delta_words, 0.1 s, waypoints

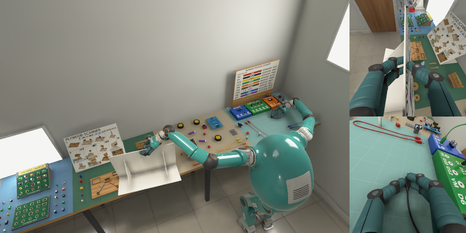R 805 1467 1596, -83 51 -23, -43 -34 83, 5, tips 0 -13 145, 12 6 147, -12 13 147. L -298 1089 927, -78 62 -12, -17 -2 99, 0, tips 0 5 145, 12 -11 145, -12 -7 145. Base. Camera 2305, -6 66 75, 100 8 0

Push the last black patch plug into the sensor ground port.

R right 0 close 5t500510496i500495497m500490497 L right 1 up 1 near 1t500474483i500522489m500527483 B500500500
